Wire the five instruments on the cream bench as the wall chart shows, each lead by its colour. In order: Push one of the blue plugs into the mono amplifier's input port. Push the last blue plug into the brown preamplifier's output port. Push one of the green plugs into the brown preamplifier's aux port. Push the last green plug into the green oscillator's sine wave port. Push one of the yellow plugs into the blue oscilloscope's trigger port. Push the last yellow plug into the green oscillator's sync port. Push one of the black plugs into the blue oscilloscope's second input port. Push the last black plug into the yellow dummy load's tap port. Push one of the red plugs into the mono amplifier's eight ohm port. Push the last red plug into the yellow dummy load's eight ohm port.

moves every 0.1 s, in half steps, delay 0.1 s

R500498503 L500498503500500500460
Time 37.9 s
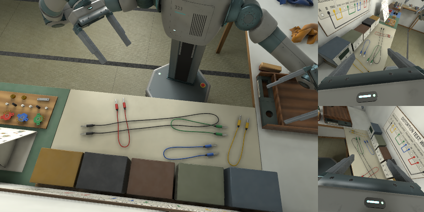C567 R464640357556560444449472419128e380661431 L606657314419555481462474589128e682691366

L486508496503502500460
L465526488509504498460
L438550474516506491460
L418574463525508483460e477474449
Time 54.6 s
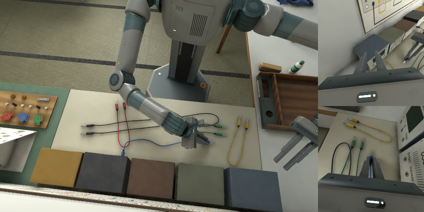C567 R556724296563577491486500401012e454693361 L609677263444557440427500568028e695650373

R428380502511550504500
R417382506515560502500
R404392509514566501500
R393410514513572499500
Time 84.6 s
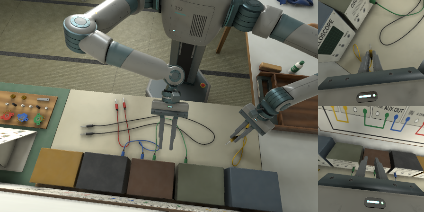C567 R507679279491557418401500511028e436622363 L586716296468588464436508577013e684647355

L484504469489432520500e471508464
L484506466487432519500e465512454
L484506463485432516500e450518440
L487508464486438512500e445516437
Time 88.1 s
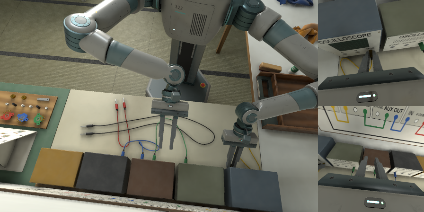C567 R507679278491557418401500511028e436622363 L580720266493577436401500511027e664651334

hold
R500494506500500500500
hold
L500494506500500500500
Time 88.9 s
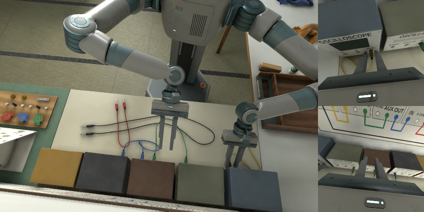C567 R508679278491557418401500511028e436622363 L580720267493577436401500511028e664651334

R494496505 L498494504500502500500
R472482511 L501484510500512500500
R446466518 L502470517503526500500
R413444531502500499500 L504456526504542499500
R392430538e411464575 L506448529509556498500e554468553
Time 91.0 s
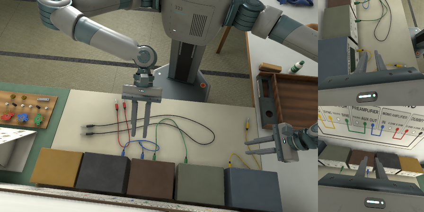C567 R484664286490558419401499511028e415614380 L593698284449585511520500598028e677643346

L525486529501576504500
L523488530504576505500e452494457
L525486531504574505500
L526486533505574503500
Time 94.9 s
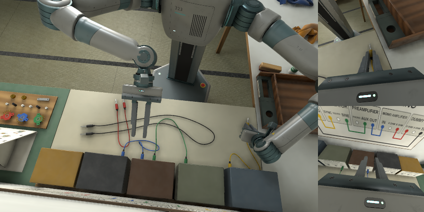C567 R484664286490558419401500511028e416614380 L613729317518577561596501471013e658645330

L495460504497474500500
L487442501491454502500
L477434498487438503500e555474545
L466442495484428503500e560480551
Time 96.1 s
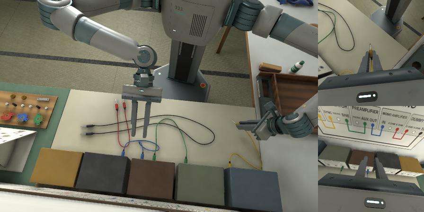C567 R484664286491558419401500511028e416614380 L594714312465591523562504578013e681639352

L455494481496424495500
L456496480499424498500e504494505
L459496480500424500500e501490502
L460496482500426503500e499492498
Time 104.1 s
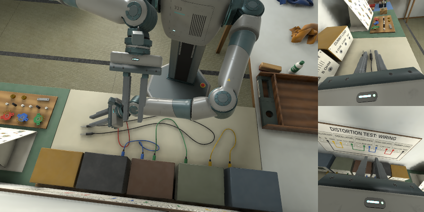C567 R483624286491558419401500511028e420593389 L420718319414550492491500600028e561664319

L501500502500500500500
hold
hold
hold
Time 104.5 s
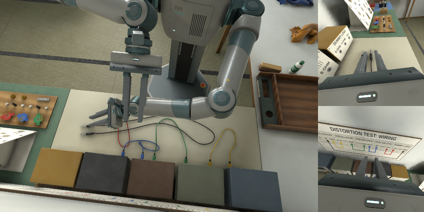C567 R483624286491558419401500511028e420593389 L420718319414550492491500600028e560664320

hold
R504498502 L506498500
R507498502
L506498500
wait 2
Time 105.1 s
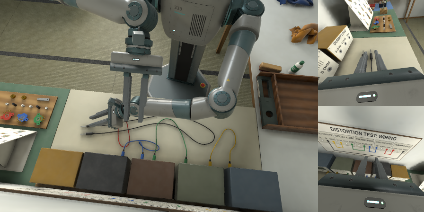C567 R484624286491558419401500511028e420593389 L420718318414550492491500600028e561664319

hold
L480520496
L462540490
L465548493
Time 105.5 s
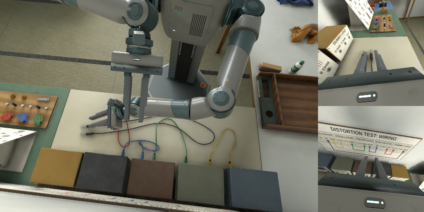C567 R484624286491557419401500511028e420593389 L417722317414550492491500600028e557665321

L482540497498500501500
L497526500
R504498502 L504518502
R504498502
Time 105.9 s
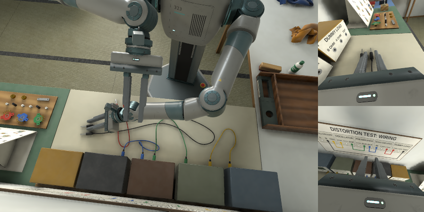C567 R484624286491558419401500511028e420593389 L414728317414550492491500600028e554670323

hold
hold
L501498502500500500472
hold
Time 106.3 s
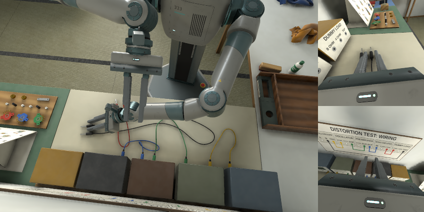C567 R483624286491557419401500511028e420593389 L414728317414550492491500600026e554671323

hold
hold
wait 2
L504466502
L505432503499500498500
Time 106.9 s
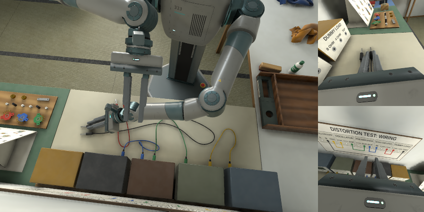C567 R483624286491558419401500511028e420593389 L414727317414550492491500600013e554670323

L510394502499500496500e502402485
L517374504498502494500e505374485
L530372503498502491500e514358488
L545382503499504493500e526362490
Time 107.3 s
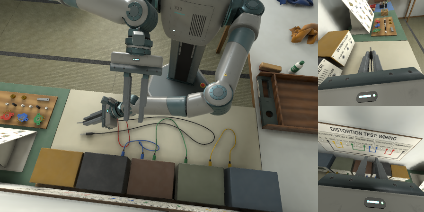C567 R483624286491557419401500511028e420594389 L417707317415552492491502600013e557651320

L571410499503508495500e556388485
L598438494509512498500e585418479
L621462490513514502500e614454472
L633474485515514505500e634498468
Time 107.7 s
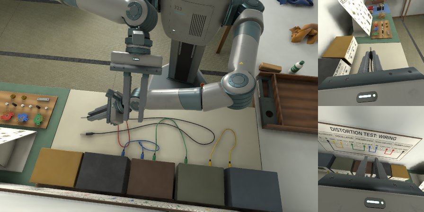C567 R483624286491557419401500511028e420594389 L432694315416554498497498600013e571634317

L637480481518512508500e651554467
L636482477518510511500
L635484470519506515500
L636484464520500520500
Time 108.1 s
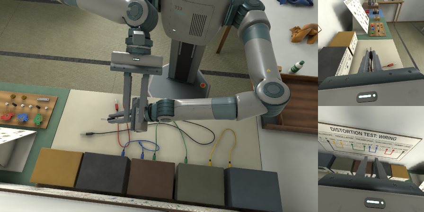C567 R484624286491557419401500511028e420593389 L456690310413549508503487599013e598643312

L635484457520494523500
L634484455519488525500
L631486452516480528500
L630488451515474529500
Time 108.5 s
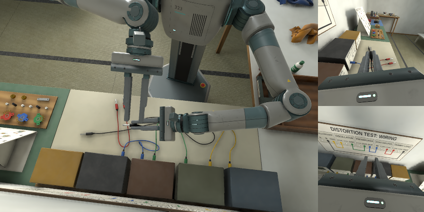C567 R484624286491558419401500511028e420593389 L483687301405532505497475597013e626660316

L627490451512466526500
L620490452511462525500
L598492463507464518500
L576494471503470513500
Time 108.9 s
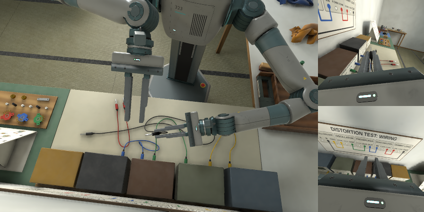C567 R484624286491557419401500511028e420593389 L502686293403519488482467593013e648662325

L561494479502474509500e535414512
Re503504497 L563496477504472507500e532430515
L583500470504462507500e537436524
L606502463504450505500e542436530
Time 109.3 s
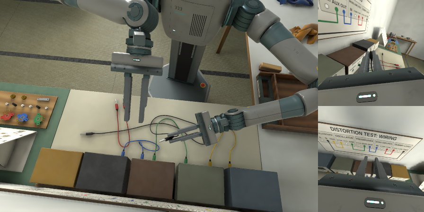C567 R484624286491558419401500511028e420593389 L514686288406514470467464587013e656647328

L623508459504440502500e546454534
L630512461505436496500e551478538
L633522467506436489500e548502537
L634528474508438482500e544512536
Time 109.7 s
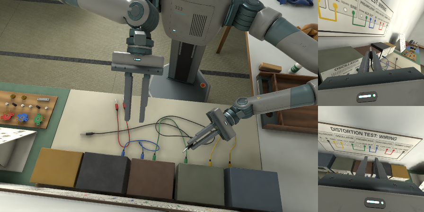C567 R484624286491558419401500511028e420593389 L537688281424516437437462568013e665642336

L632534484509444477500e540516534
L629540493510448472500e529512528
L626546505511452470500e529518525
L622552513511456467500
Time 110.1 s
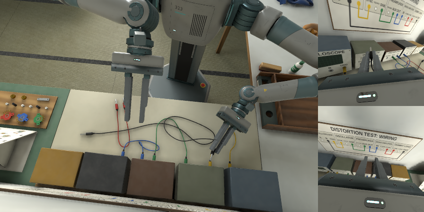C567 R484624286491558419401500511028e420593389 L564697279456532416411473537013e673644342

L619556524511462464500
L615560532511468464500e520522520
L611566539511472467500e525530523
L605572541512478471500
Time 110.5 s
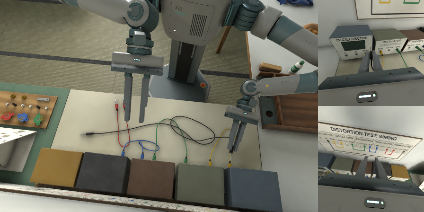C567 R484624286491558419401500511028e420593389 L586709284481545413402492517013e677648347

L583566528510484478500e524534527
L560556514507490486500e517532522
L531540497
L514526488500498497500
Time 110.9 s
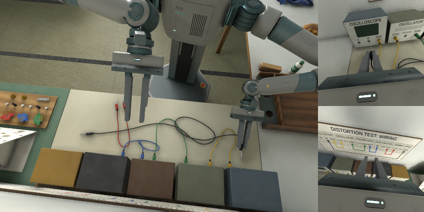C567 R484624286491557419401500511028e420593389 L596718287490550414401499511013e681654351

L504512489
hold
hold
hold
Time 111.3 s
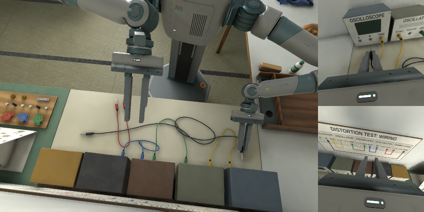C567 R484624286491558419401500511028e420593389 L596720285491550414401500511013e681654351

hold
hold
L497496503
L494496502
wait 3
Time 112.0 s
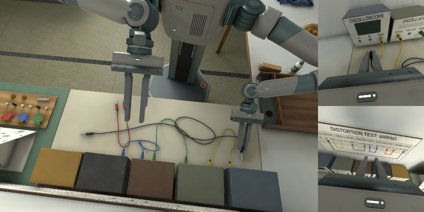C567 R484624286491558419401500511028e420593389 L596720285490550414401500511013e681654350

L493496464
L488496431499502498500
L487496427
L489496448
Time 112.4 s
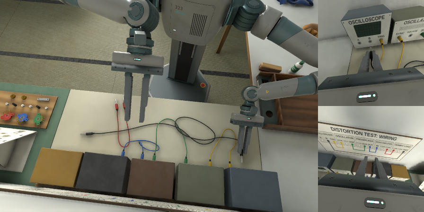C567 R484624286491557419401500511028e420593389 L595720277490550414401500511013e678653347

L494496466500500500500
L494494471
L495496470
L492496467497500500500
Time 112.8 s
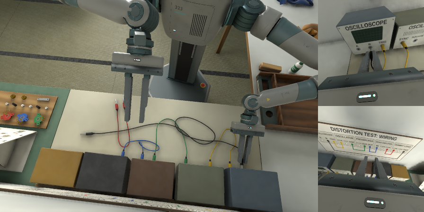C567 R484624286491557419401500511028e420593389 L594720270491550414401500511013e676653345

L494496466496500501500e483496483
L492496467494502500500
L494494466496502501500
L494494463
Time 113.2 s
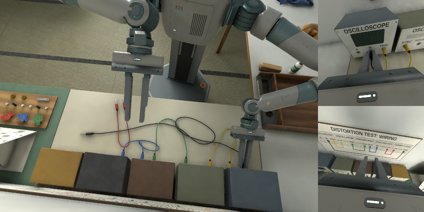C567 R484624286491557419401500511028e420593389 L593720265491549414401500511013e674652343

L494494471496500501500
L495494476
L496494490497500500500
L497496503500500500515
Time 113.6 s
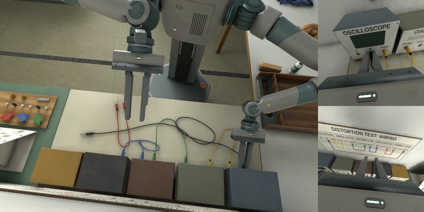C567 R484624287491557419401500511028e421593389 L593720264491550414401500511013e674652343

L498496504
L498498507
L501496510
hold
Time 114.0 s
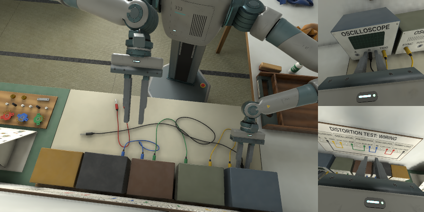C567 R484625285491558419401500511028e420593389 L592720263490550414401500511028e674652343

hold
hold
hold
hold
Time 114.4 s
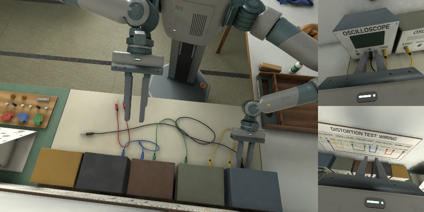C567 R484624286491558419401500511028e420593389 L593720264490550414401500511028e674652343

hold
R482520510500506500500 L500478518504500499500
R463548516502514499500 L503458534510500499500
R437582523504526499500 L505430554516500500500
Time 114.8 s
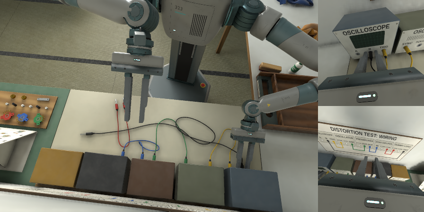C567 R483626286489558419401500513028e419595389 L593718266491551415401500511028e676650345

R421604529507538499500 L505416567518500500500
R411616532509548498500 L505432567510500499500
R411622532510554496500e500536473 L505462557502500499500
R411622532510558494500e506540468 L505488536
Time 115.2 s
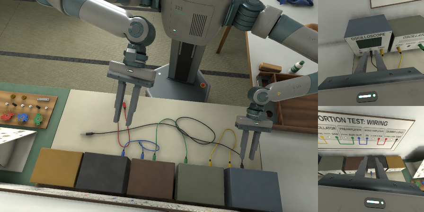C567 R469645291471561426407501536028e417601386 L594706277490558419401499511028e681645351

R414622532510562494500e514542461 Le500496500
R411620532510566494500e513552457 L500498506499500498500
R413620534511566491500e513558457
R413622534509566489500e507566459
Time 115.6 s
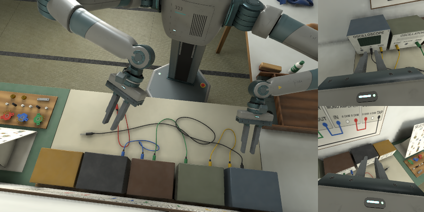C567 R453668296449567446428501569028e418610380 L595705280491557419401500511028e681645351

R413622534508564491500
R414622532506562492500
R414624532505558490500
R416624531503554492500
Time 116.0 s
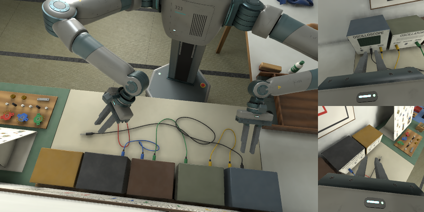C567 R438690301437573473461500592028e417624375 L595705280491557419401500511028e681645351

R417622527503546492500e486580491
R431608521500536494500e491570492
R447590515499524496500e492556497
R467562510499514498500
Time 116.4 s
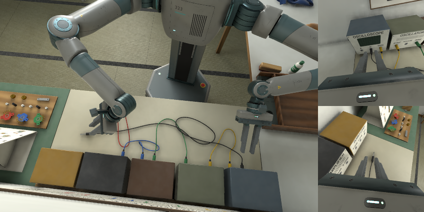C567 R424712305436576492488500599028e415636374 L594705280491557419401500511028e681645351

R478540506
R491520502
hold
hold
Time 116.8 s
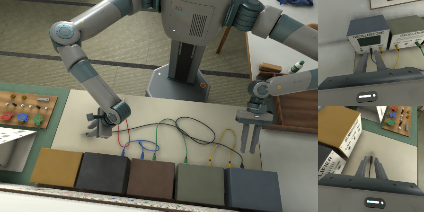C567 R420719306436576494492500600028e414640374 L595705280491557419401500511028e681645351

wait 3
R497498503
R494498502
hold
R497498503
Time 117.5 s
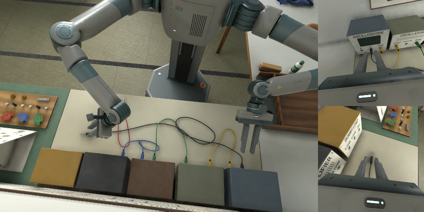C567 R420719306436576494492500600028e414640374 L595705280491557419401500511028e681645351

hold
hold
R485522505500498500500
R473542508
R474552510
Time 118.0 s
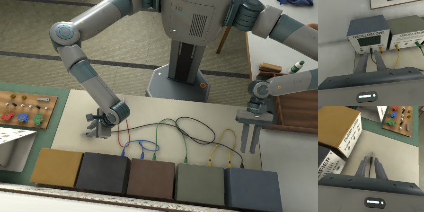C567 R418722307436576494491500600028e413642375 L595705280491557419401500511028e681645351

R485542505
R497526503
R501514502
hold
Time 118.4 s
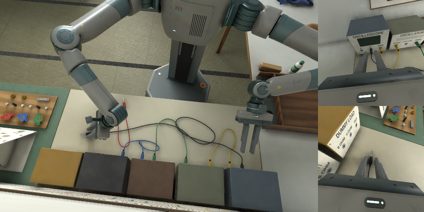C567 R416729307436576494491500600028e412645375 L595705280491557419401500511028e681645351

hold
R500500503499500498472
hold
hold
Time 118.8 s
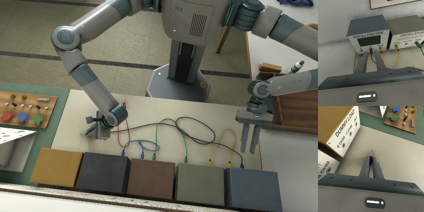C567 R416729307436576494491501600013e412645375 L595705280491557419401500511028e681645351

hold
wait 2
R497478503502488499500
R493456504502474499500
R478434506502456496500
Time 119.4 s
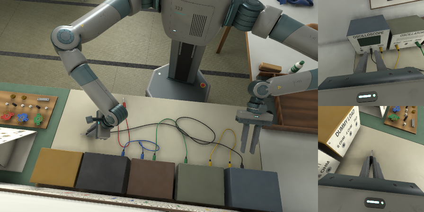C567 R416727307436577491487500599013e410643377 L595705279491557419401500511028e681645351

R462428512501442492500e423442594
R444438515502432487500
R432454517504428486500
R428474515505426488500
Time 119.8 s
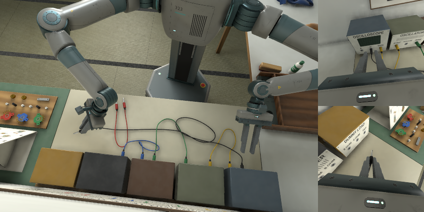C567 R409716308448580471452501588013e395634397 L595705280491557418401500511028e681645351

R430488514505424490500
R433500511500424497500e443512621
R436510508497424503500
R445518500490428506500
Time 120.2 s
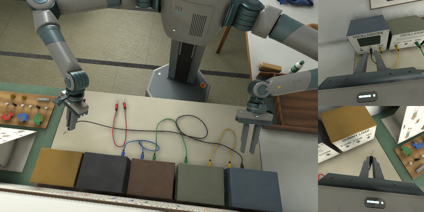C567 R396714310470583453417502556013e383636420 L594705280491557419401500511028e681645351

R454522490488434508500
R465522478487444506500
R477518470488456505500
R485512471490472504500
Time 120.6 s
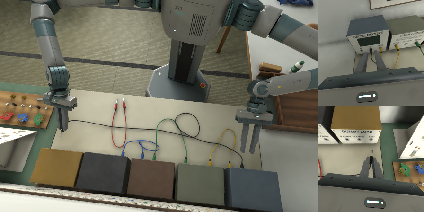C567 R388718308488579440402501520013e380641429 L594705280491557419401500511028e681645351

R493508477494486502500
R498502486
R500498494498498501500
hold
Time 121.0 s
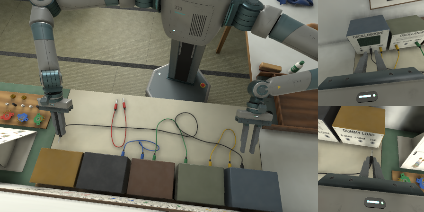C567 R387720304493577436401500511013e380642428 L594705280491557419401500511028e681645351

hold
hold
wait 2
R504498502
Re502496493
